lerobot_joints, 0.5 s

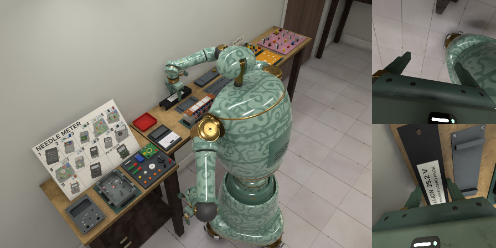R joints 109 7 -106 66 -108 93 -60, 603 -28 828, 0 0 -100, -100 1 0, 59. L joints -39 41 -13 112 30 -59 48, 109 341 497, 0 0 -100, 1 -100 0, 110. Torso joints 200. Base. Camera -459 844 1983, 53 -46 -71, -71 -70 -7
{"right_j1.pos": 109.0, "right_j2.pos": 6.9, "right_j3.pos": -105.5, "right_j4.pos": 65.8, "right_j5.pos": -108.0, "right_j6.pos": 93.2, "right_j7.pos": -60.0, "right_grip.pos": 54, "left_j1.pos": -39.3, "left_j2.pos": 40.8, "left_j3.pos": -13.0, "left_j4.pos": 112.1, "left_j5.pos": 30.2, "left_j6.pos": -58.5, "left_j7.pos": 47.9, "left_grip.pos": 100, "t1.pos": 199.7, "forward.pos": 0.0, "left.pos": 0.0, "turn_left.pos": 0.0}

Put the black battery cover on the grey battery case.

{"right_j1.pos": 111.2, "right_j2.pos": 7.0, "right_j3.pos": -105.2, "right_j4.pos": 66.2, "right_j5.pos": -107.2, "right_j6.pos": 95.1, "right_j7.pos": -60.8, "right_grip.pos": 49, "left_j1.pos": -39.3, "left_j2.pos": 40.8, "left_j3.pos": -12.9, "left_j4.pos": 112.1, "left_j5.pos": 30.1, "left_j6.pos": -58.4, "left_j7.pos": 47.9, "left_grip.pos": 100, "t1.pos": 199.7, "forward.pos": 0.0, "left.pos": 0.0, "turn_left.pos": 0.0}
